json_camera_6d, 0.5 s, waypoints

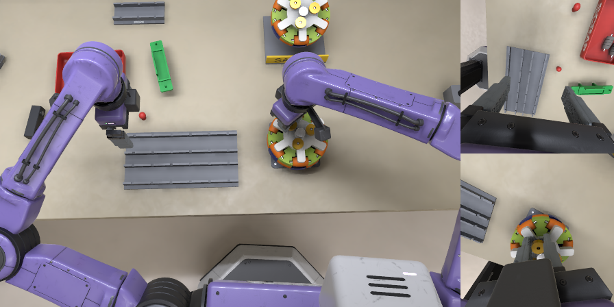R 134 -74 924, 0 28 96, 77 -61 18, 24. L -216 -69 840, 0 29 96, -3 -96 29, 94. Base. Camera 963, 0 -29 -96
{"right": {"position": [0.134, -0.074, 0.924], "rotation": [-0.642, -0.735, 0.217, 0.767, -0.615, 0.185], "gripper": 0.024}, "left": {"position": [-0.216, -0.069, 0.840], "rotation": [-1.000, 0.030, -0.009, -0.031, -0.957, 0.288], "gripper": 0.094}, "base": [0.000, 0.000, 0.000]}

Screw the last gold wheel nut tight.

{"right": {"position": [0.140, -0.076, 0.925], "rotation": [-0.022, -0.958, 0.285, 1.000, -0.020, 0.010], "gripper": 0.038}, "left": {"position": [-0.216, -0.069, 0.840], "rotation": [-1.000, 0.030, -0.008, -0.031, -0.957, 0.288], "gripper": 0.094}, "base": [0.000, 0.000, 0.000]}
